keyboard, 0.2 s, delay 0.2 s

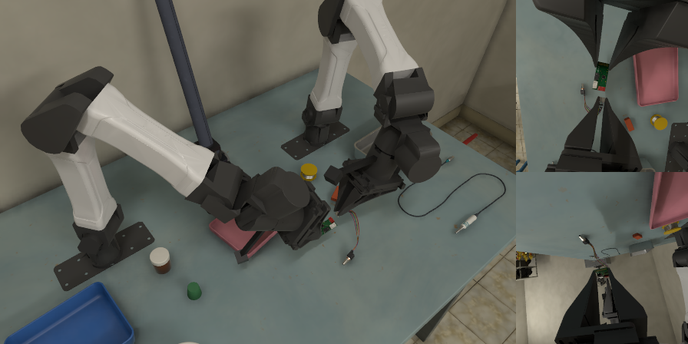R 105 653 472, 75 53 39, -45 -2 89, 21. L 159 630 509, -26 96 -13, -46 0 89, 9. Camera 753, 0 72 69, 100 0 0

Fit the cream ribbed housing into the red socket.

R> x10 L> x3
